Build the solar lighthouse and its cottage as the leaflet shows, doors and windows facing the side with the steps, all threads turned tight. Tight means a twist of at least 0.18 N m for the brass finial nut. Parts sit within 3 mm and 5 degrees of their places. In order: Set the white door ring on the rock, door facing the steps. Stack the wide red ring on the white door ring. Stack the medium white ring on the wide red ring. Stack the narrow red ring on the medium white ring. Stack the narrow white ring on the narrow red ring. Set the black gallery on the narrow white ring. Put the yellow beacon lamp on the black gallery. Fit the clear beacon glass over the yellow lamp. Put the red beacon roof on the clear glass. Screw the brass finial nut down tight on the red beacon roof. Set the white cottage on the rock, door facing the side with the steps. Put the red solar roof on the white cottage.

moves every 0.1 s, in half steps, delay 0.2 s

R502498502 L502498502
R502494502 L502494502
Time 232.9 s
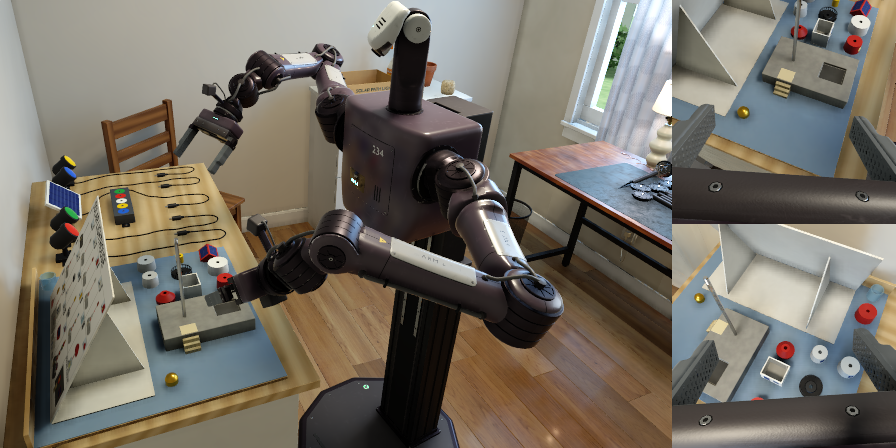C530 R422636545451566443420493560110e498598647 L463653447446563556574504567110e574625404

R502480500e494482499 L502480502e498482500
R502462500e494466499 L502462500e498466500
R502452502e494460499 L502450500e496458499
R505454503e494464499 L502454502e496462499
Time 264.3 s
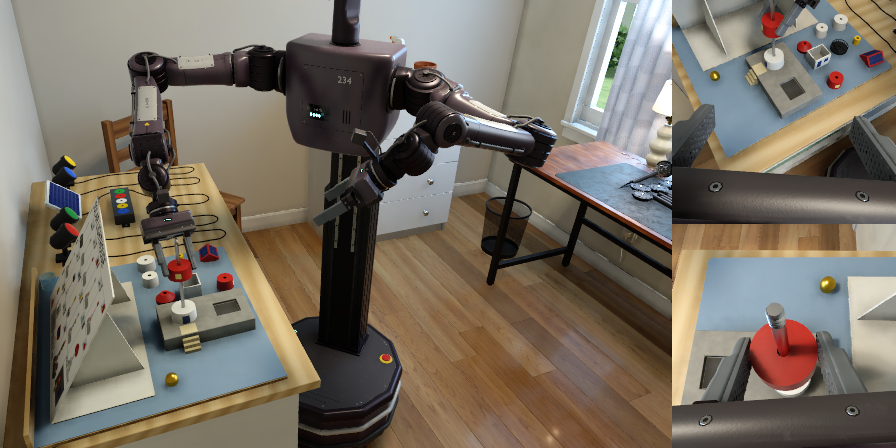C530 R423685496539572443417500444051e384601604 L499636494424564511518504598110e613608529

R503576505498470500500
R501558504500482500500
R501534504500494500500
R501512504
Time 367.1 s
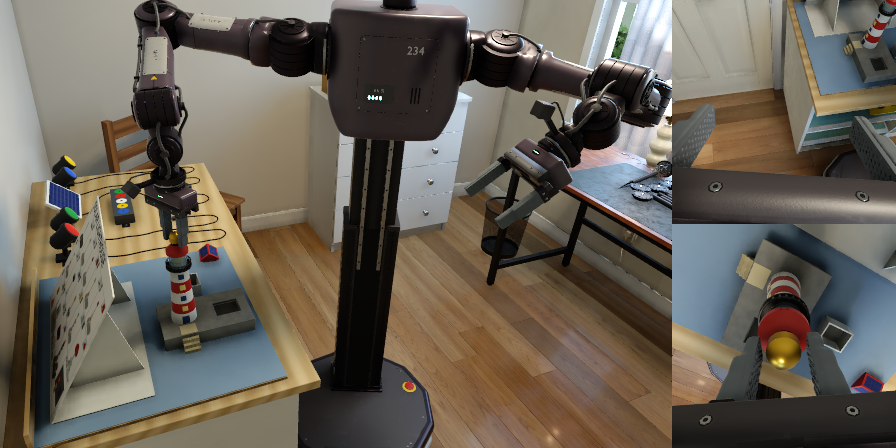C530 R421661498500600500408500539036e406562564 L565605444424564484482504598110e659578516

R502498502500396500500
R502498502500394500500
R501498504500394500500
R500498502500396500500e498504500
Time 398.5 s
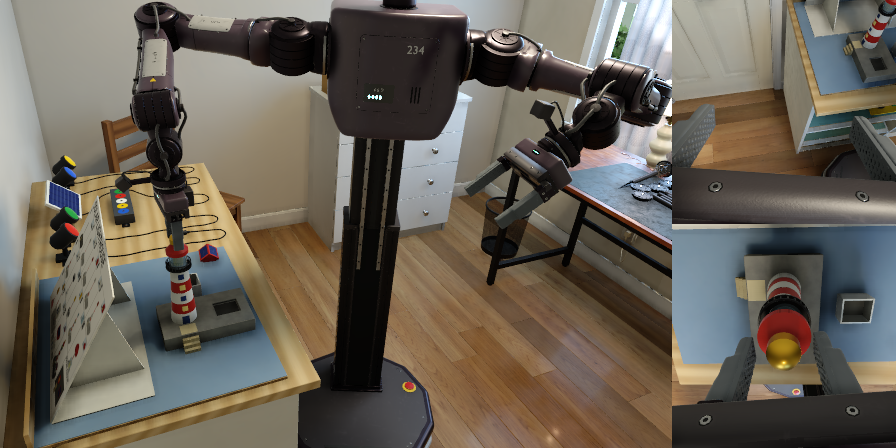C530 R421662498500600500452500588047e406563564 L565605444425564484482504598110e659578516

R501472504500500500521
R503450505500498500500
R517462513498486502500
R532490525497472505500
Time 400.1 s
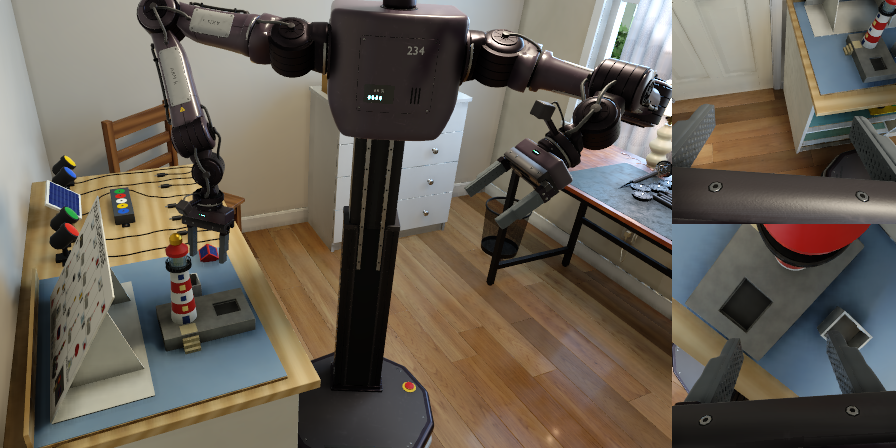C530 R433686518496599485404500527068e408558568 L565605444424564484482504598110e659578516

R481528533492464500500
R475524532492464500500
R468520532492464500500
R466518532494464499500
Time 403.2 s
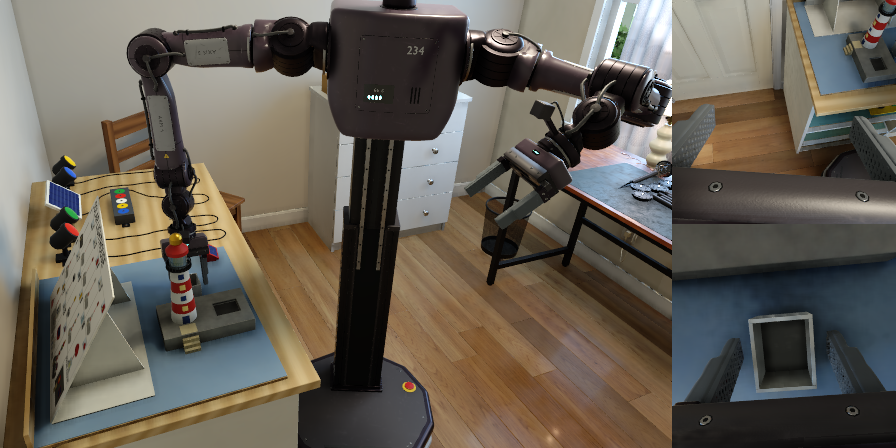C530 R417716531511596474409500459068e405574551 L565605444424564484482504598110e659578516

R502500502500500500474
hold
hold
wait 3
R500498502
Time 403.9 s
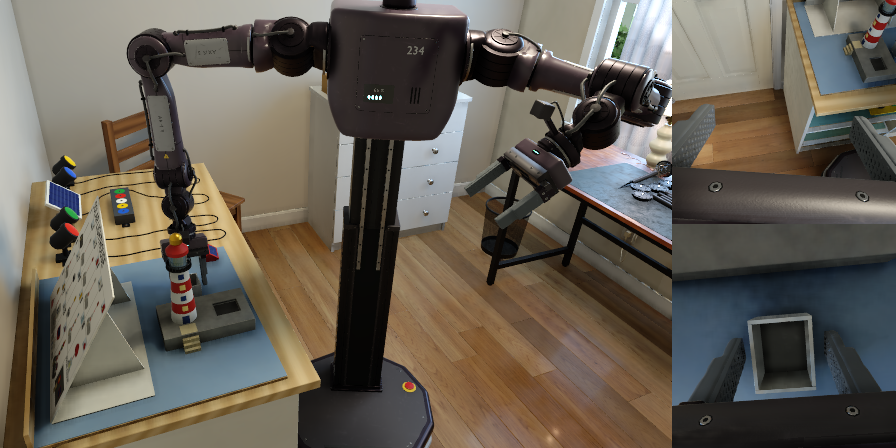C530 R417716531511596474409500459049e405574551 L565605444425564484482504598110e659578516

hold
R500498502500500500496
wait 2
R502474502500500500505
R502448502500502500500
R502434502500508502500
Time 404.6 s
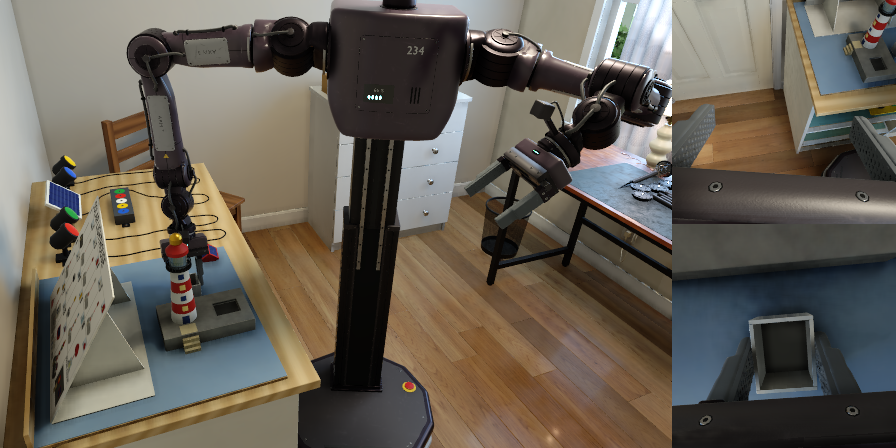C530 R417716531512596475409500459045e405572552 L565605444425564484482504598110e659578516

R508432498500516500500
R517448492500526500500
R524472488500532500500
R529488483500534500500
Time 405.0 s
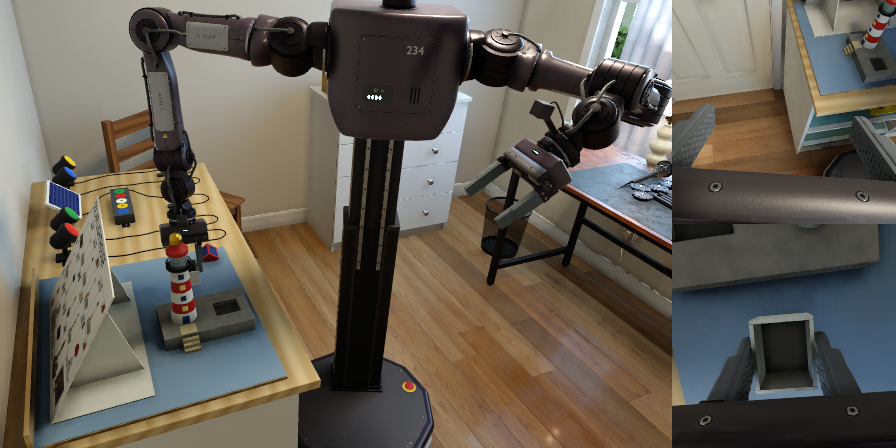C530 R418702530509596474405500468045e406560563 L565605445424564484482504598110e659578516

R529496481500536500500
R531500483500536500500
R531500485500536500500
R532500487498536500500
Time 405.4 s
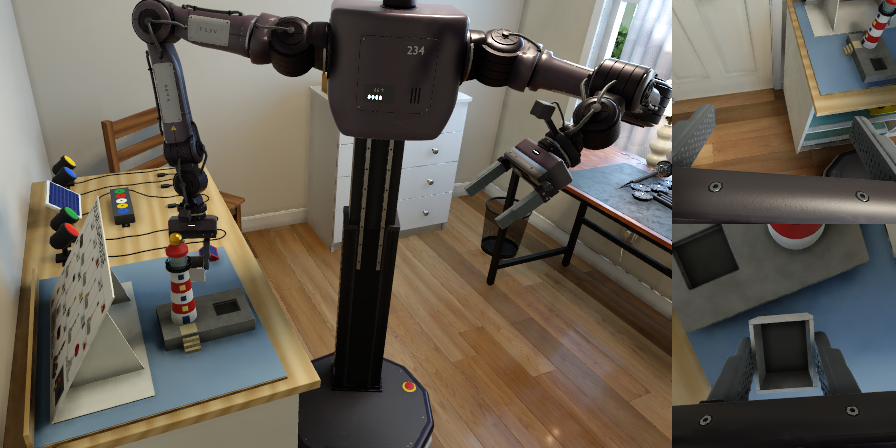C530 R424700526502596473400500494045e406561562 L565605444424564484482504598110e659578516

R529500485498536500500
R529500485500536500500
R527500484500536500500
R527500484500536500500
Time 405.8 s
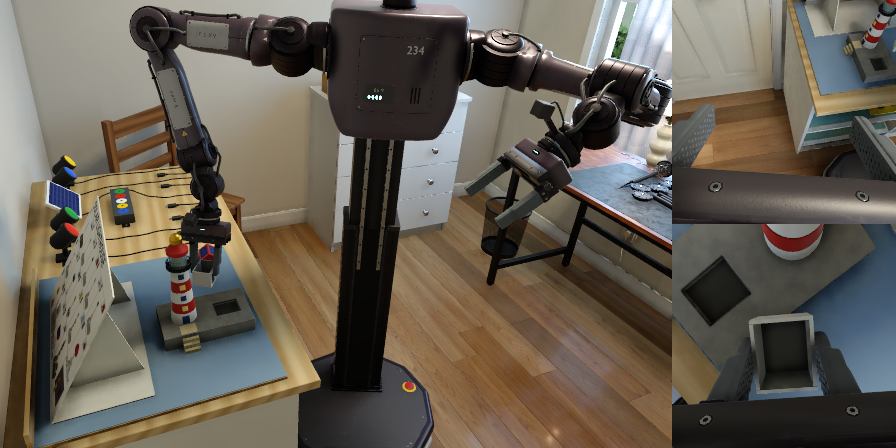C530 R431700522494596473402500522045e405565559 L565605444424564484482504598110e659578516

R527500484500536500500
R526500486500536500500
R523500484500536500500
R521500483500536500500
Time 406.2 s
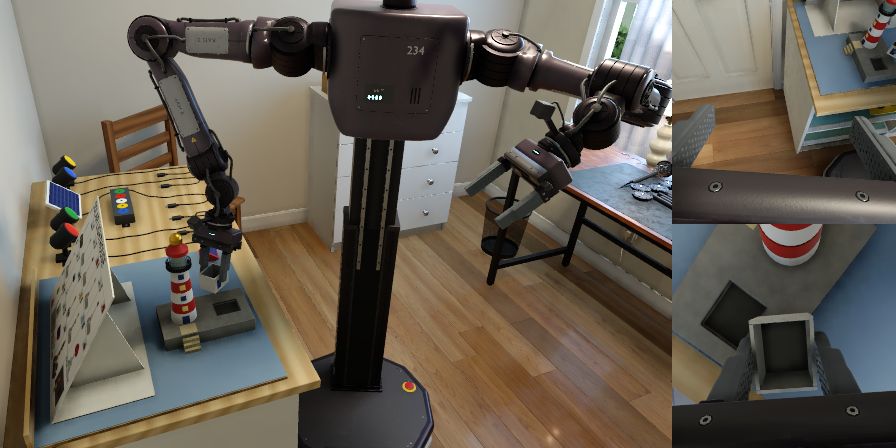C530 R436700518487596476412500548045e405569554 L565605444425564484482504598110e659578516

R518500481500536500500
R516498482500536500500
R514498480500536500500
R512502479500536500500
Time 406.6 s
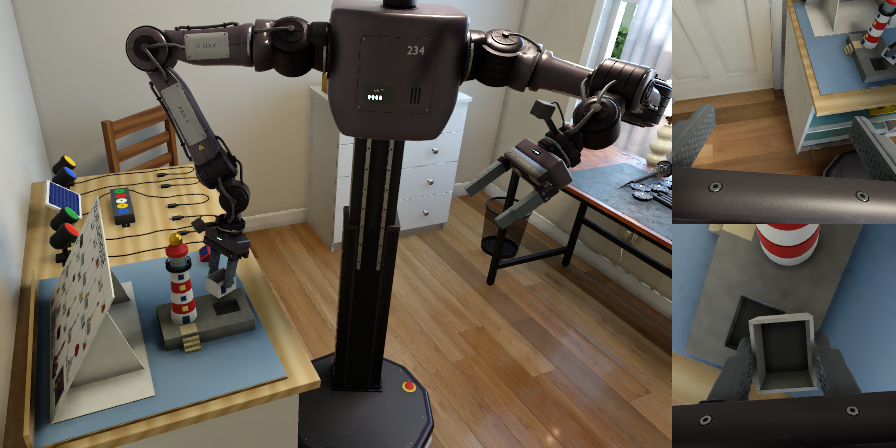C530 R441701514481596480428500570045e405574548 L565605444424564484482504598110e659578516

R510506479500536500500
R508512482500534500500
R506518488500530500500
R503512495500518500500
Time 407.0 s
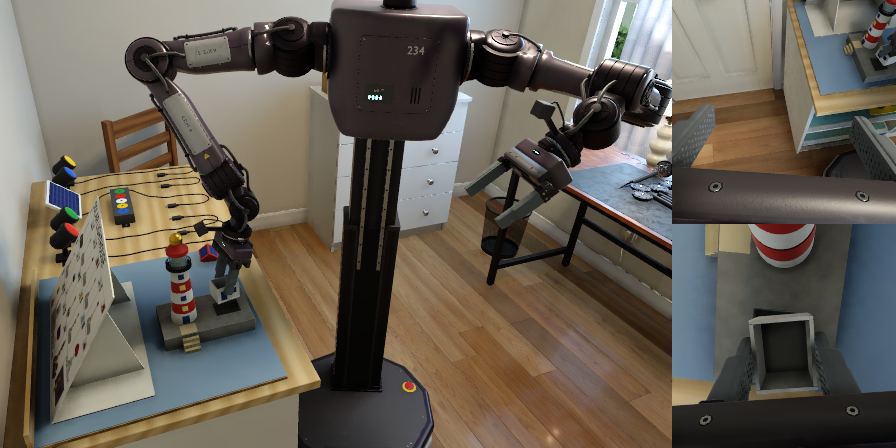C530 R443701509476596486449500586045e407580540 L565605444424564484482504598110e659578516

hold
R501500504500502500500
R501500504
hold
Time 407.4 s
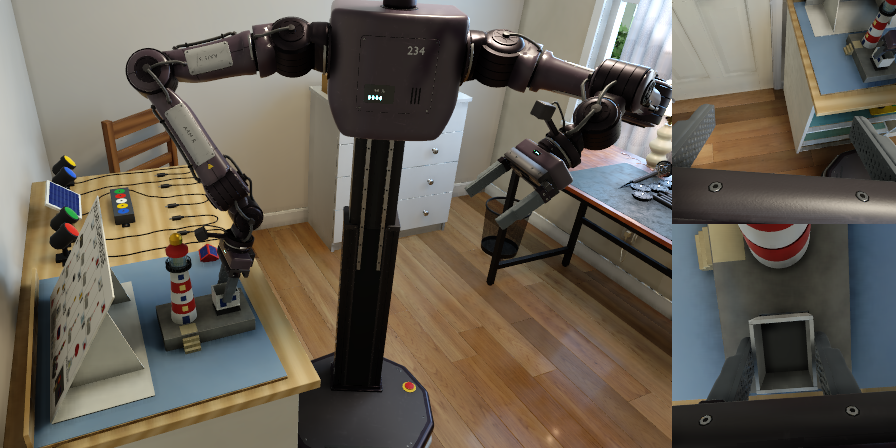C530 R443704507475596489459500591045e408582537 L565605444424564484482504598110e659578516

hold
R500506502
R500514502
R498516502
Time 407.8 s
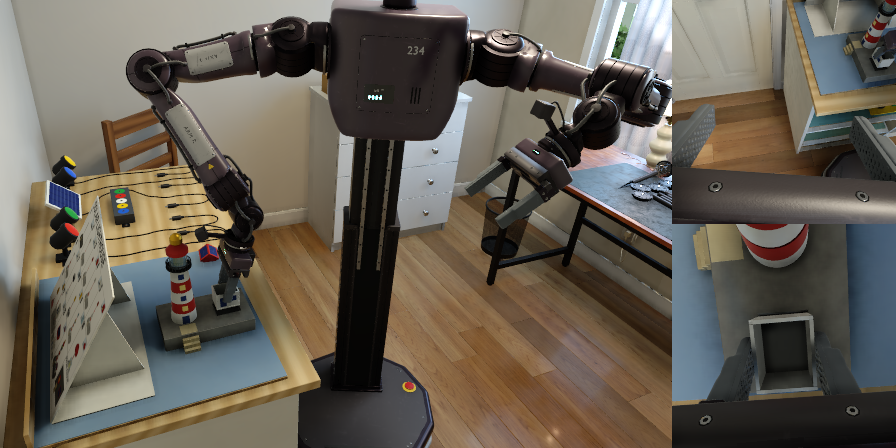C530 R443704507475596489460500592045e408582536 L565605444424564484482504598110e659578516

R498512502
R501510504500498500500
R500508502
R500506500
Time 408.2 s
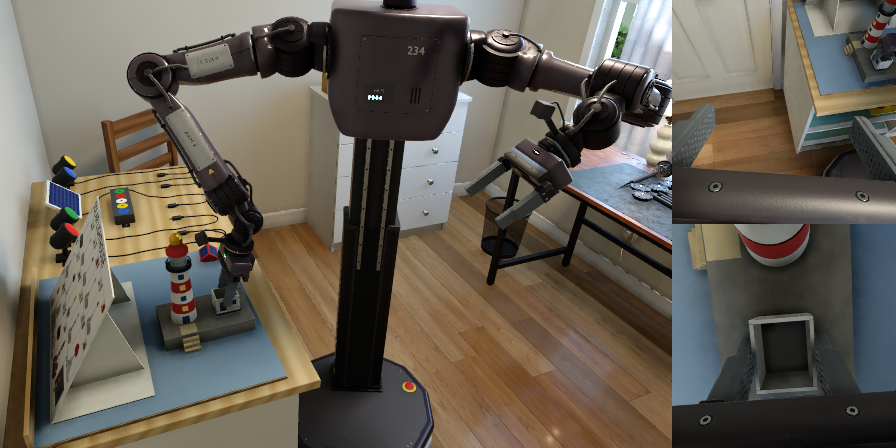C530 R443707508475596489460500592045e409584535 L565605444424564484482504598110e659578516

R500506502
hold
hold
R500500502
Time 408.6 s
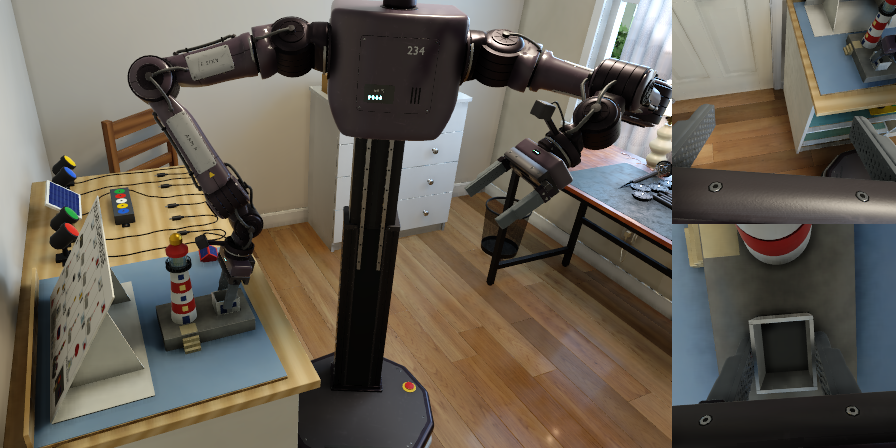C530 R443709508475596489459500591045e409585534 L565605444424564484482504598110e659578516

hold
R500500502500500500533
hold
hold
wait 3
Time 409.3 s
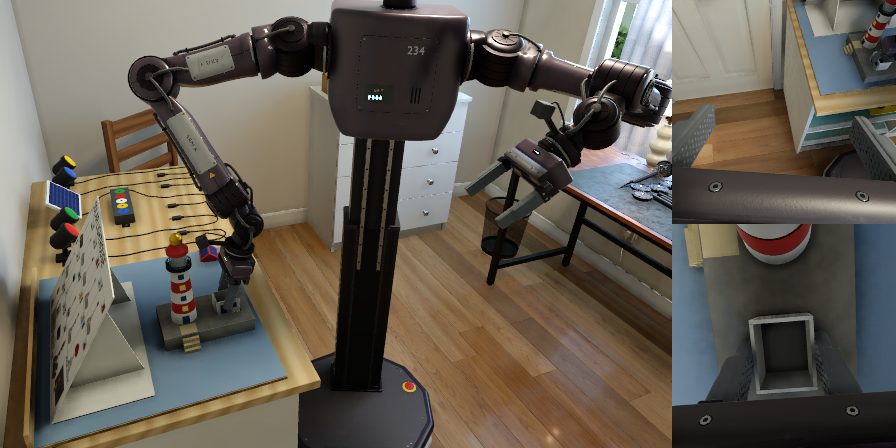C530 R443709508475596489459500591061e409585534 L565605444424564484482504598110e659578516

hold
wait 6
R499500504
hold
hold
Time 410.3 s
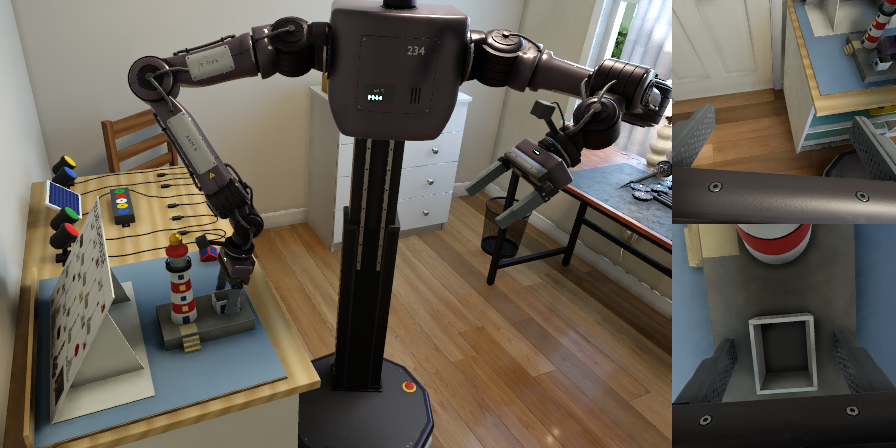C530 R443709508475596489459500591078e409585534 L565605444424564484482504598110e659578516

hold
R507474505
R511448512
R495442534500504500500
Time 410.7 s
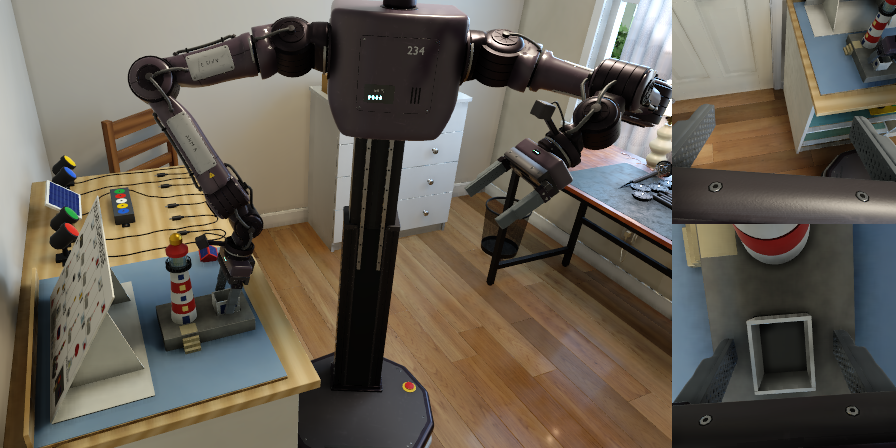C530 R444707508475596489459500591078e409584535 L565605444424564484482504598110e659578516

R473452560500506500500
R455474580500506500500
R444494589500504500500
R445506592500504500500
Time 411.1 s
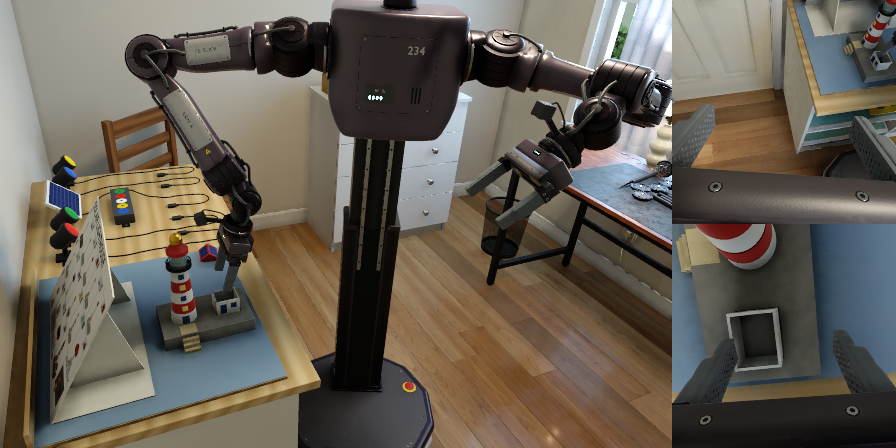C530 R439697519474596490462500593078e405573549 L565605444424563484483504598110e659578516

R449508594500506500500
R459508598500506500500
R468506602498504500500
R476506604498504500500
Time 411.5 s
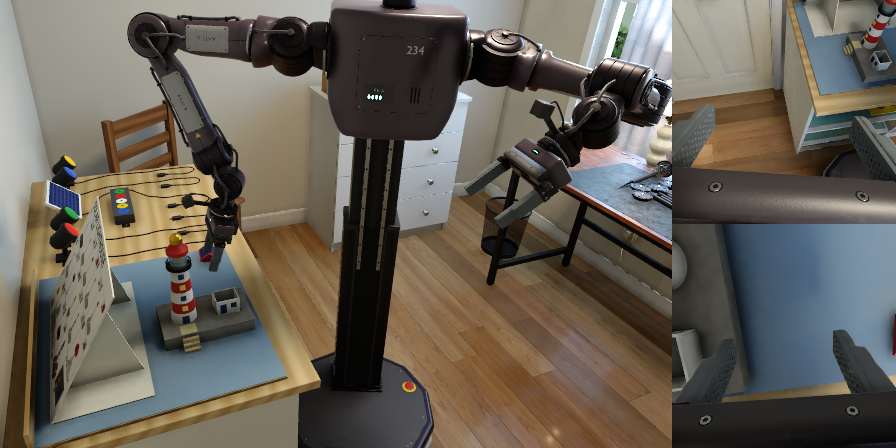C530 R428699540474596491466499594078e405565558 L565605444424564484483504598110e659578516

R481506607500504500500
R487508604500504500500
R489512597498504500500
R493518576
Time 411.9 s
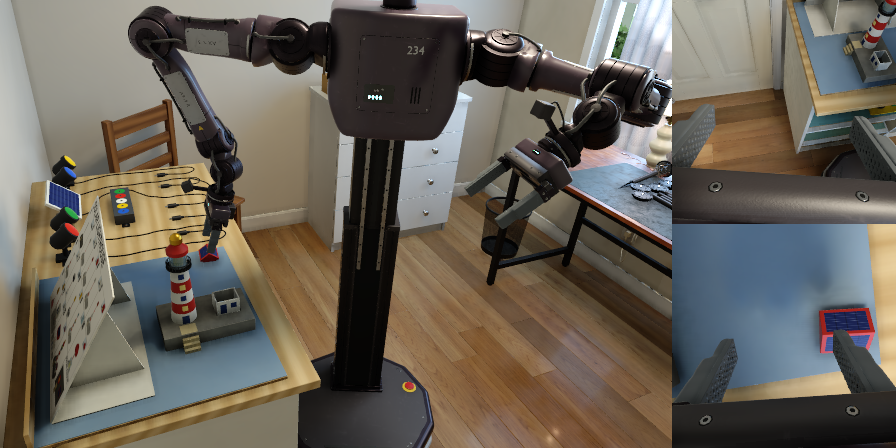C530 R424700563474596492469499595078e405566556 L565605445424564484482504598110e659578516

R494522553500502500500
R498516527
hold
hold
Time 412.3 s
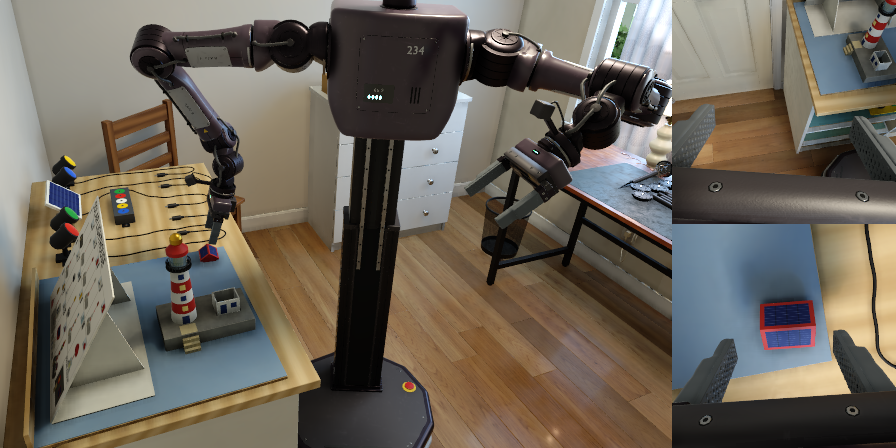C530 R422704575474596492470500595078e405575553 L565605444425564484482504598110e659578516

R500498502
R500502502
R498520502
R496538501
R493550497e507540494
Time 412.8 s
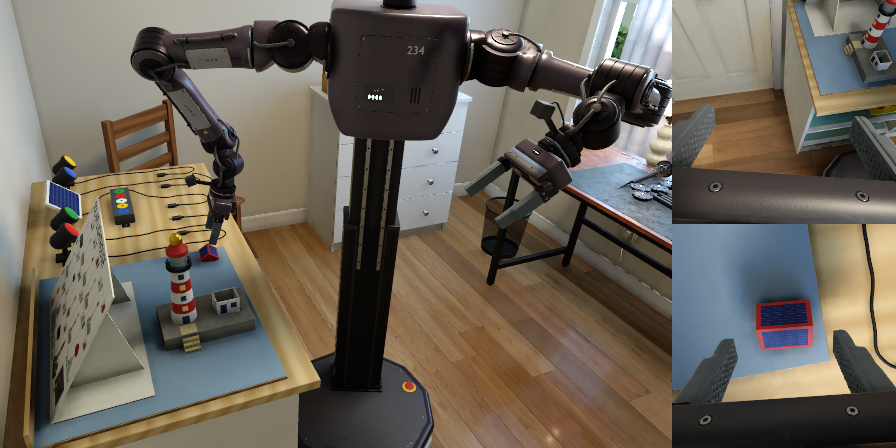C530 R422705575474596492470500595078e406577553 L565605444424563484482504598110e659578516

R489550496e508538498
R490542502e506530501
R493532497e504520501
R496516501e503510503
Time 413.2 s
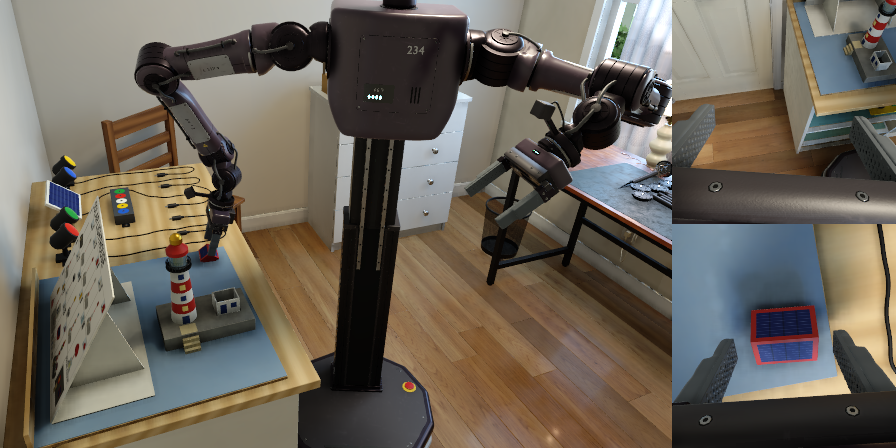C530 R420716575474596492470500595078e407586552 L565605444425564484482504598110e659578516

hold
hold
hold
R500498502500500500476
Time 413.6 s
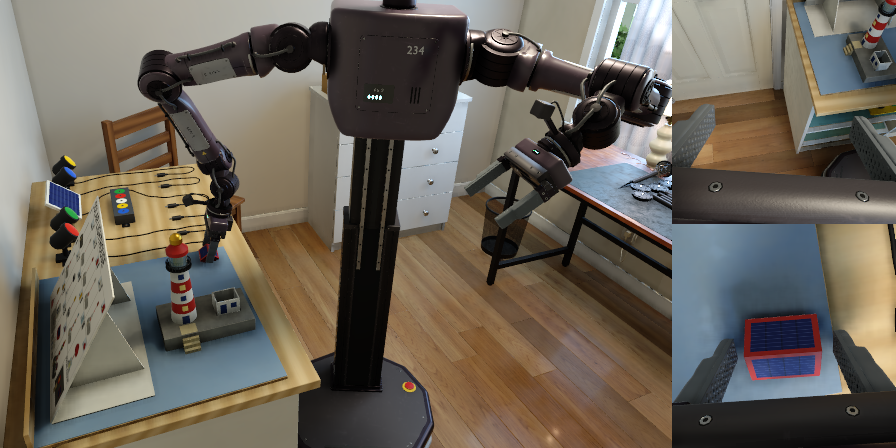C530 R419719574474596492470500595078e408587552 L565605444424564484482504598110e659578516

hold
hold
hold
hold
hold
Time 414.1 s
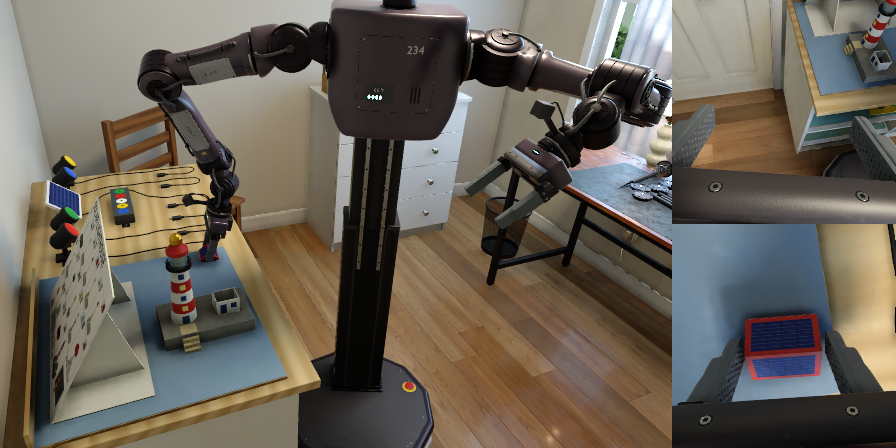C530 R419719574474596492470500595058e408587552 L565605444424564484482504598110e659578516

hold
R502500502498500500496
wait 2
R500500502
hold
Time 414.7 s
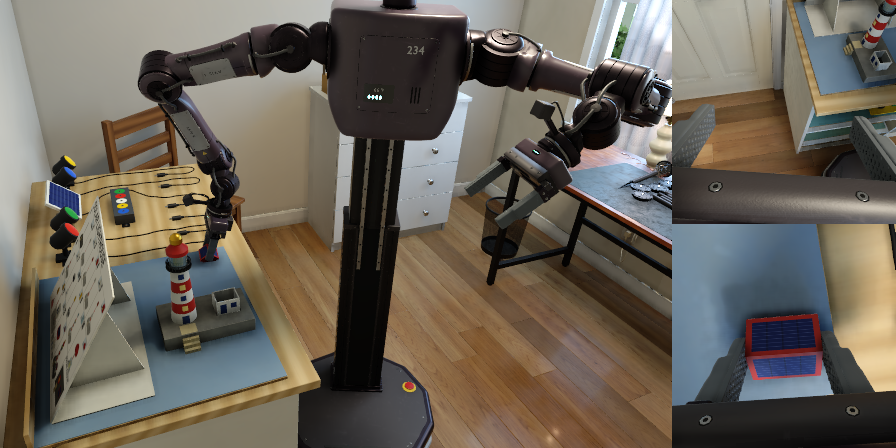C530 R419719574474596491470500595057e408587552 L565605444424564484482504598110e659578516

R500486502500502500505
R500464502
R502444498500494500500
R505436493500486500500
R508444482500478500500
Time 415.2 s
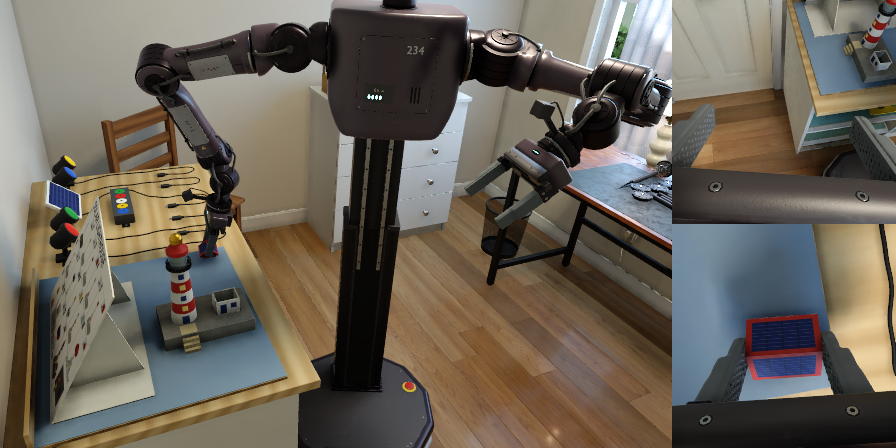C530 R419712574474596492469500595057e406580553 L565605444425564484482504598110e659578516

R513460468500470500500
R516474455498466500500
R518482451498464500500
R519486448500464500500
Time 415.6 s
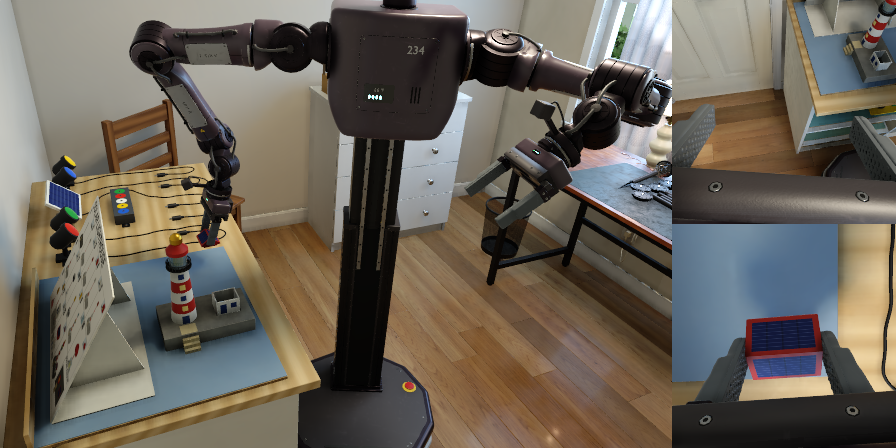C530 R422703567476596486450500587057e405571554 L565605444424564484482504598110e659578516

R521488448500464500500
R521488450500464500500
R521488450500466500500
R520488450498466500500
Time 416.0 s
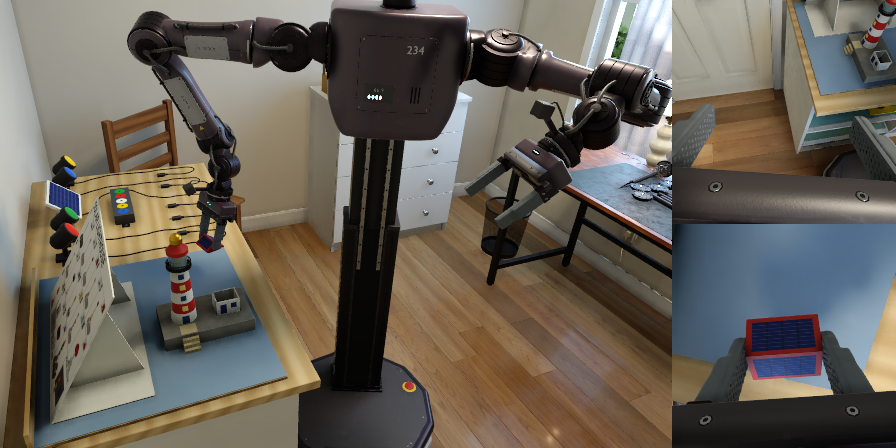C530 R426700556481596481428500569057e405566555 L565605444424564484482504598110e659578516

R520490452500464498500
R522490452500464498500
R522488452500466500500
R520490454500466500500
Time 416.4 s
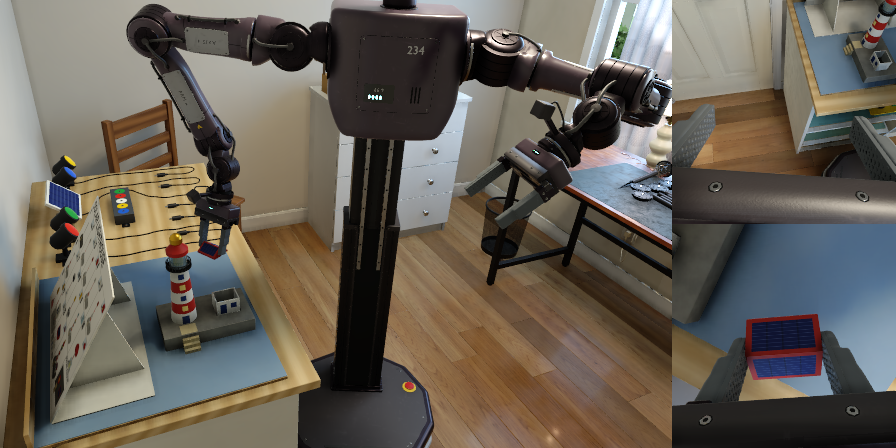C530 R430698544487596476412500548057e405562555 L565605444424564484482504598110e659578516

R520492454500464500500
R522492452500464500500
R522492452500466500500
R522494452500466500500
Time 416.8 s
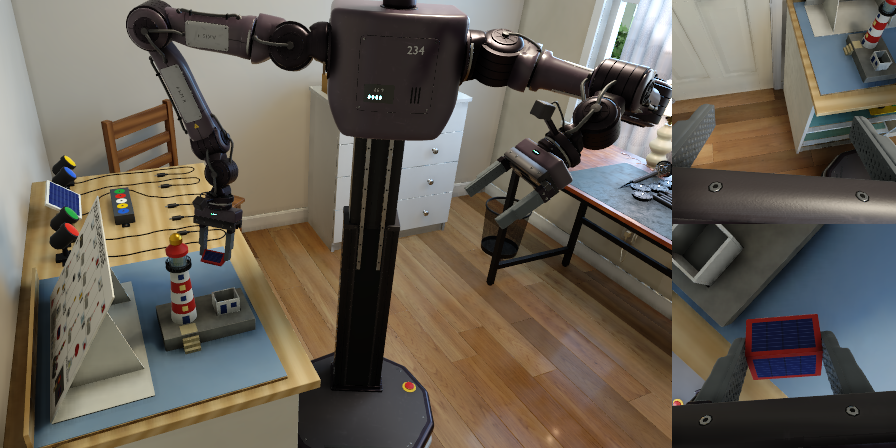C530 R435696533494596473403500522057e405560556 L565605444424564484482504598110e659578516

R521494450500464500500
R521496450500464500500
R521496448500466500500
R521498450500466500500
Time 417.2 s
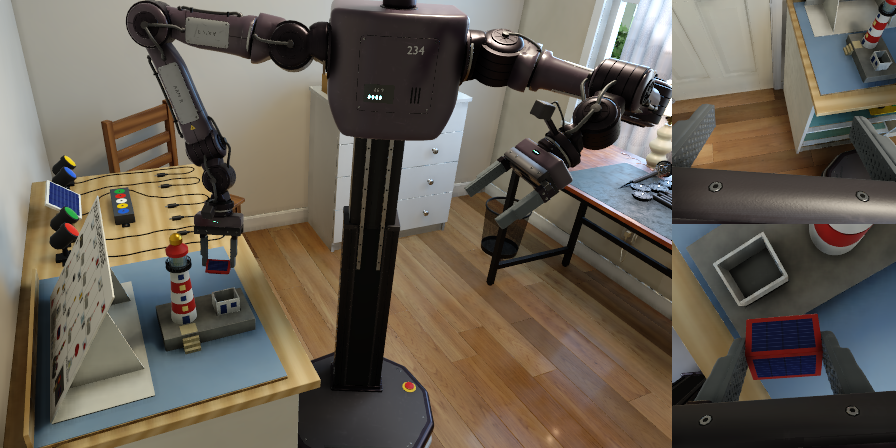C530 R439695522501596473400500495057e405560555 L565605444424564484482504598110e659578516

R521502450500464498500
R518510455500466500500
R514516464500470500500
R512516479500478500500
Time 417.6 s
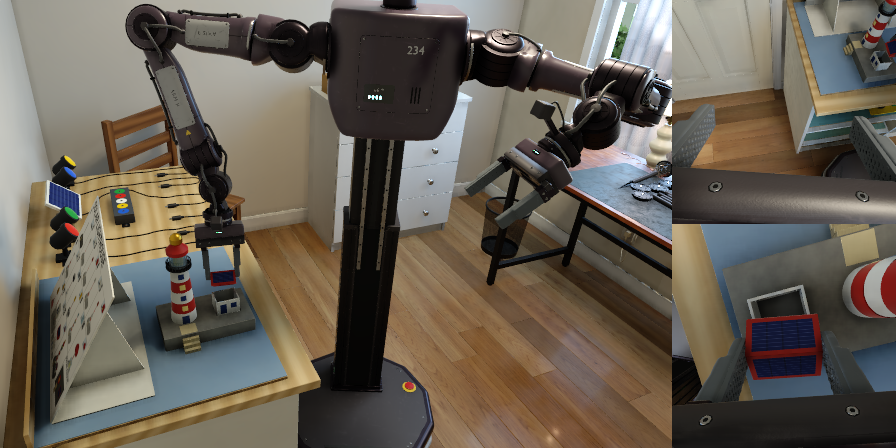C530 R443696511508596474405500469057e405564554 L565605444424564484482504598110e659578516

R505508493498490500500
R500500500
hold
hold
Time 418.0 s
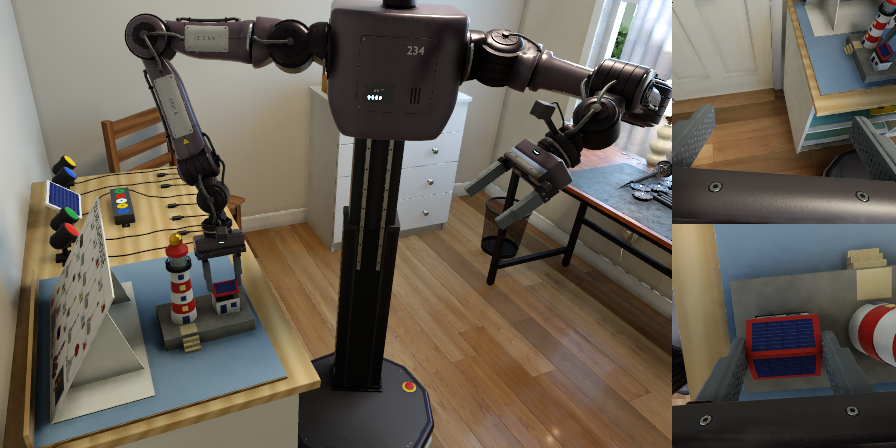C530 R444698507511596475408500460057e405567552 L565605444425564484482504598110e659578516

hold
R502506502
R504512501
R505514503
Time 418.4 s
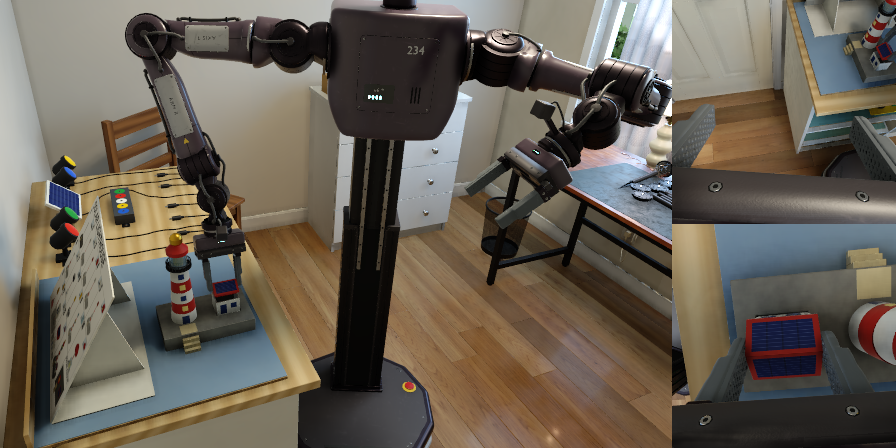C530 R444699507511596474408500460057e405568552 L565605444424564484482504598110e659578516

R500512502
R498510502
R501508504
R503506503
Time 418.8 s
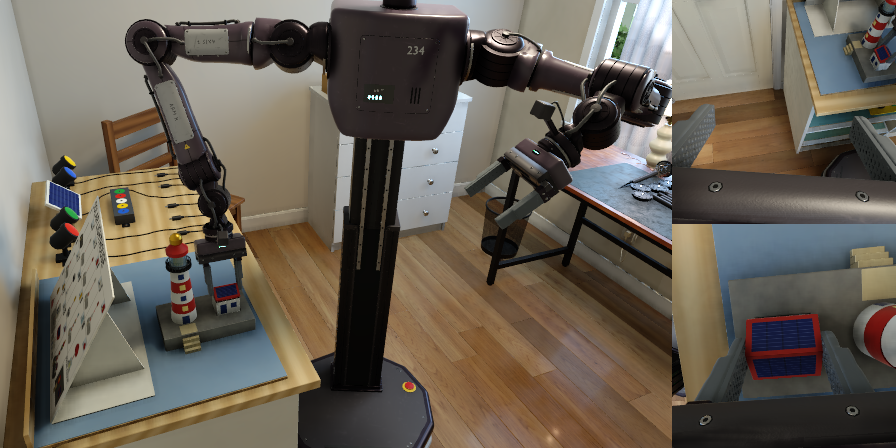C530 R445702507511596474408500460057e405570551 L565605444424564484482504598110e659578516

R500504502
hold
hold
R500500502500500500520
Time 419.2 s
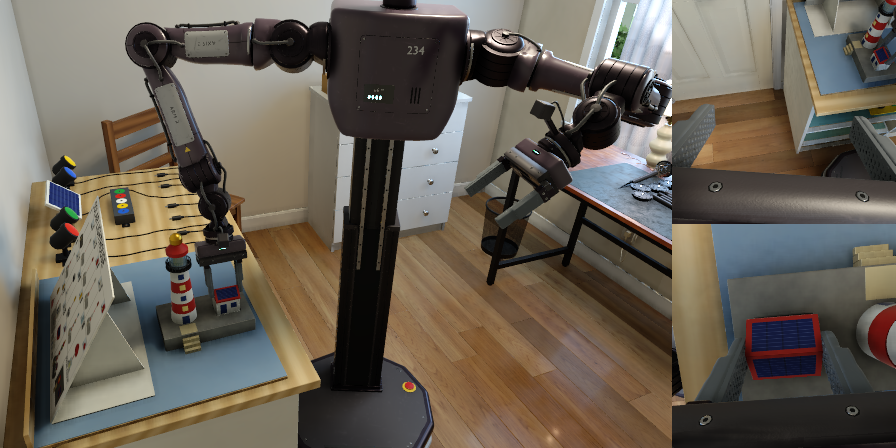C530 R445703507511596475408500460057e405571551 L565605444424564484482504598110e659578516

hold
hold
hold
hold
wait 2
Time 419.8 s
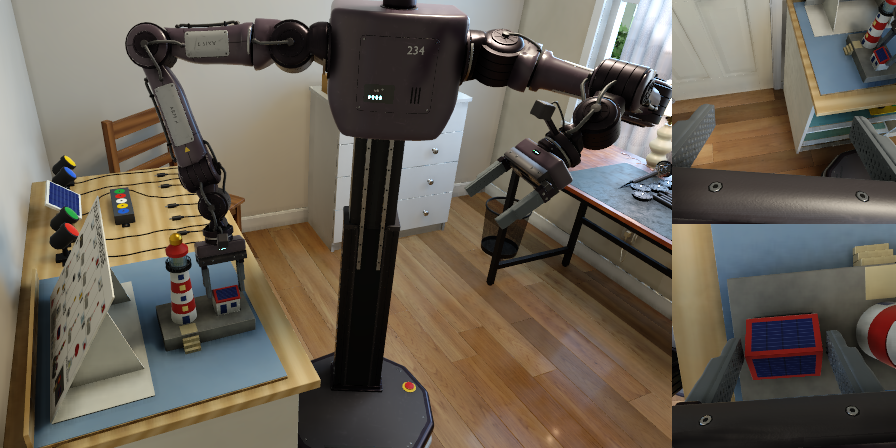C530 R445703507511596475408500460077e405571551 L565605444424564484482504598110e659578516

hold
R498478509
R496458517
R498452535
R502456553e503450530
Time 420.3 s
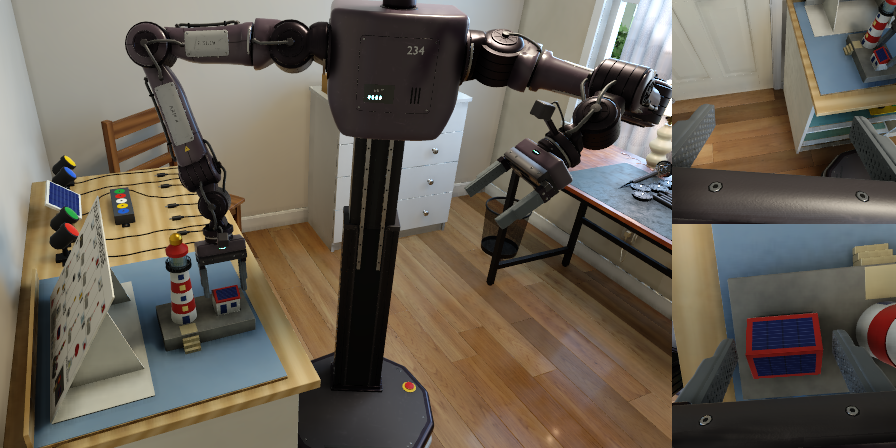C530 R444700508511596475408500460077e405567552 L565605444424564484482504598110e659578516

R500462564e506452525
R499464566e509452521
R501466559
R503468540
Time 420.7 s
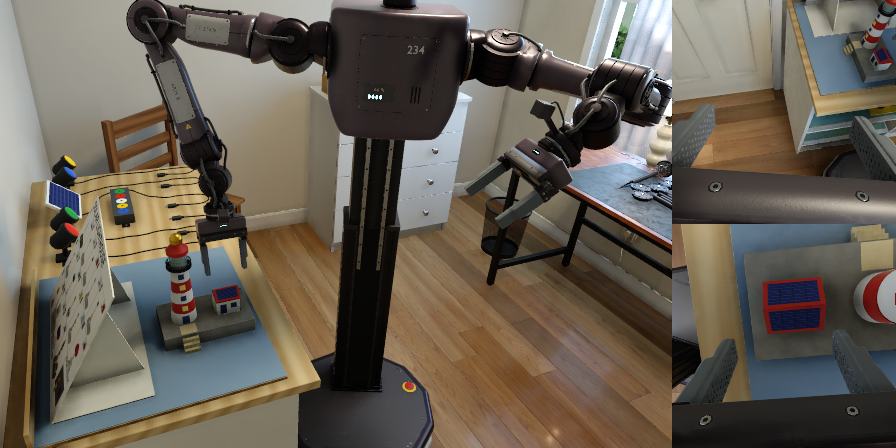C530 R444691520511596475408500460077e406555558 L565605445424564484482504598110e659578516

R503480524
hold
hold
hold
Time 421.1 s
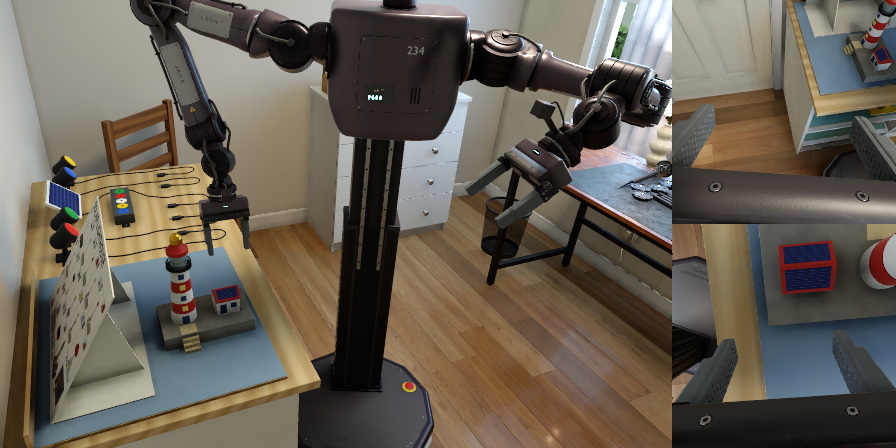C530 R444685527511596475408500460077e408550560 L565605444424563484482504598110e659578516

hold
hold
hold
hold
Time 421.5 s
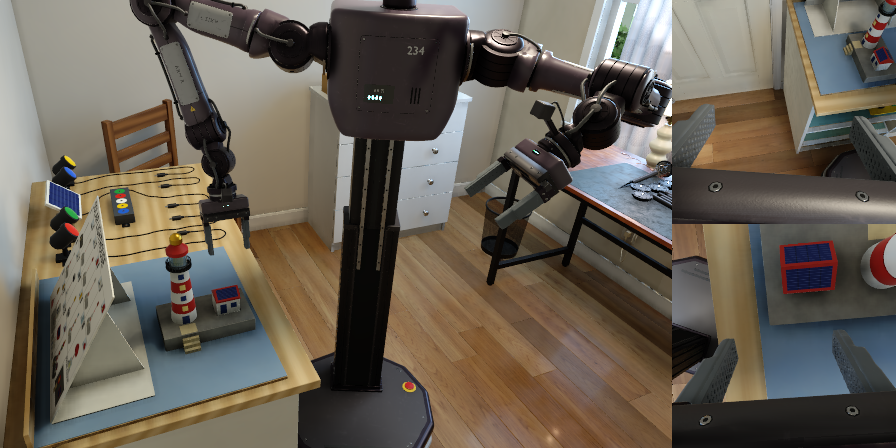C530 R444685527511596475408500460077e408550560 L565605444424564484482504598110e659578516

hold
hold
hold
hold
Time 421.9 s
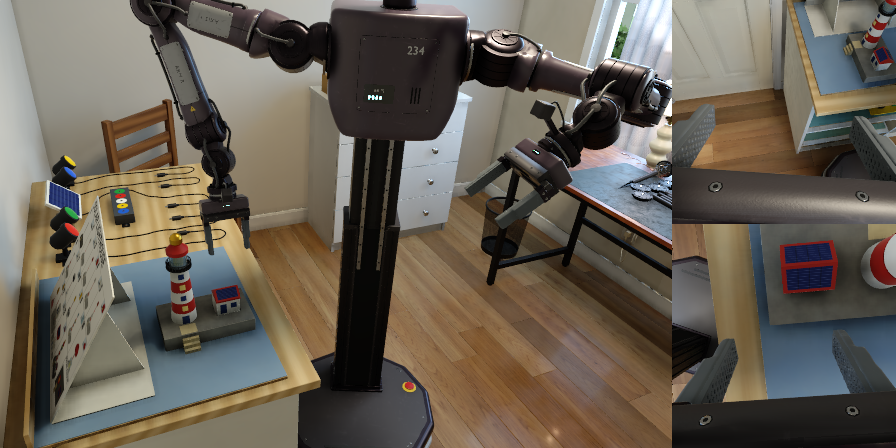C530 R444685527511596475408500460077e408550560 L565605444424564484482504598110e659578516

hold
hold
hold
hold
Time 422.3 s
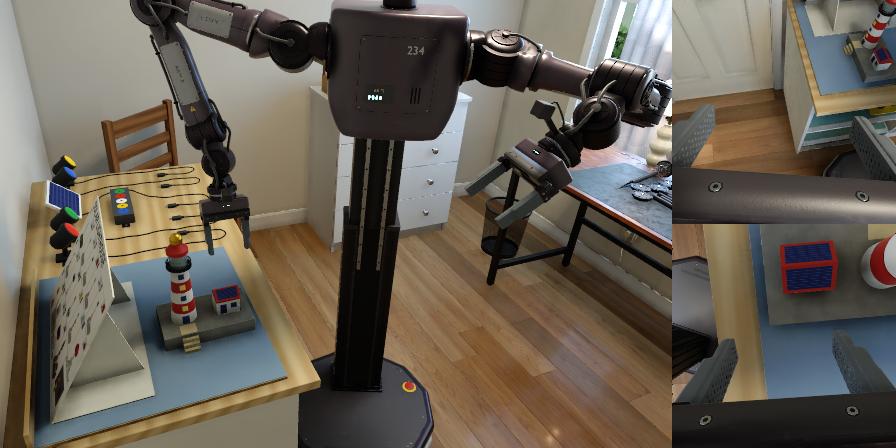C530 R444685527511596475408500460077e408550560 L565605444424564484482504598110e659578516

done
